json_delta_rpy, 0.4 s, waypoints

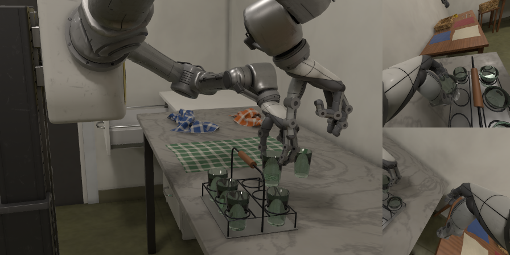R 450 -352 1100, 0 1 -100, 100 1 0, 79, tips 11 4 134, 25 99 136, 7 98 135, -11 43 71. L 506 -84 949, -23 -12 -97, -44 90 0, 48, tips 13 -19 134, 26 -83 136, 7 -83 135, -11 -46 60. Base. Camera 17 -1043 1319, 26 93 -26, 96 -27 0

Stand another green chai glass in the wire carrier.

{"right": {"position": {"x": 0.1, "y": -0.1, "z": 0.0}, "thumb": {"thumb_x": 0.3, "thumb_y": -0.3, "thumb_z": 0.0}, "index": {"index_x": 0.0, "index_y": -0.4, "index_z": 0.0}, "middle": {"middle_x": 0.0, "middle_y": 0.1, "middle_z": 0.0}, "ring": {"ring_x": 0.0, "ring_y": 0.3, "ring_z": -0.7}}, "left": {"position": {"x": -21.7, "y": -2.4, "z": -15.0}, "rotation": {"roll": -0.1, "pitch": 0.1, "yaw": -0.7}, "grip": 0.32, "thumb": {"thumb_x": 0.0, "thumb_y": -17.0, "thumb_z": -3.0}, "index": {"index_x": -1.2, "index_y": 10.1, "index_z": -1.8}, "middle": {"middle_x": -0.2, "middle_y": 8.5, "middle_z": -1.8}, "ring": {"ring_x": 0.0, "ring_y": 0.8, "ring_z": 0.6}}, "base": {"forward": 0.1, "left": 0.0, "turn_left": 0.0}}
